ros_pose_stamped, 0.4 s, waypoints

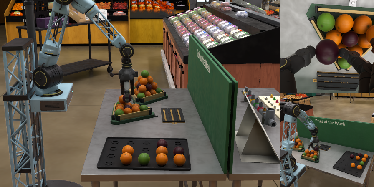R 527 -44 155, 0 -1 -100, 4 100 -1, 48, tips 0 -37 176, 30 98 175, 0 35 178, -30 94 176. Base. Camera 487 -2325 845, 5 96 -28, 100 -5 -1
pose: {position: {x: 0.5266, y: -0.0441, z: 0.1546}, orientation: {x: -0.019, y: -1.000, z: 0.004, w: 0.000}}
gripper: {position: 0.0483}
thumb: {thumb_x: 0.0000, thumb_y: -0.0371, thumb_z: 0.1759}
index: {index_x: 0.0303, index_y: 0.0980, index_z: 0.1754}
middle: {middle_x: 0.0000, middle_y: 0.0345, middle_z: 0.1779}
ring: {ring_x: -0.0303, ring_y: 0.0943, ring_z: 0.1759}
base: {forward: 0.0000, left: 0.0000, turn_left: 0.000}

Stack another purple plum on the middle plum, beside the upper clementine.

pose: {position: {x: 0.5441, y: 0.0461, z: 0.1481}, orientation: {x: -0.018, y: -1.000, z: 0.000, w: 0.000}}
gripper: {position: 0.0333}
thumb: {thumb_x: 0.0000, thumb_y: -0.0318, thumb_z: 0.1749}
index: {index_x: 0.0303, index_y: 0.0981, index_z: 0.1753}
middle: {middle_x: 0.0000, middle_y: 0.0260, middle_z: 0.1761}
ring: {ring_x: -0.0303, ring_y: 0.0944, ring_z: 0.1758}
base: {forward: -0.0001, left: 0.0000, turn_left: 0.000}
